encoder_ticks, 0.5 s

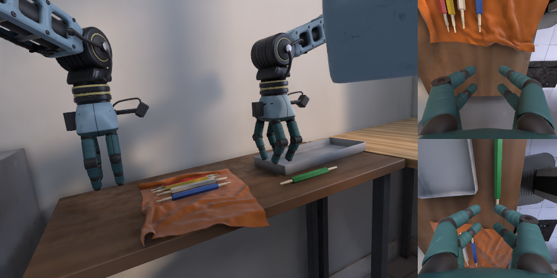R joints 96 30 -110 119 -95 72 98, 359 -60 69, 1 1 -100, -99 16 -1, 22, tips 19 -19 131, 19 19 131, -19 19 131, -19 -19 131. L joints 105 64 -117 110 -89 75 -144, 444 284 91, 0 0 -100, -99 15 0, 37, tips 19 27 131, 19 -27 131, -19 -27 131, -19 26 131. Torso joints 639. Base. Camera -17 326 216, 85 -49 -18, -51 -85 -11
3135,2394,797,3407,964,2870,3164,22,19,-19,131,19,19,131,-19,19,131,-19,-19,131,3240,2772,715,3304,1038,2896,412,37,19,27,131,19,-27,131,-19,-27,131,-19,26,131,639,0,0,2048

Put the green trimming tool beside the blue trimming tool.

3176,2570,738,3566,928,2869,3145,21,19,-19,131,19,19,131,-19,19,131,-19,-19,131,3239,2771,715,3301,1038,2896,412,37,19,27,131,19,-27,131,-19,-27,131,-19,27,131,639,0,0,2048
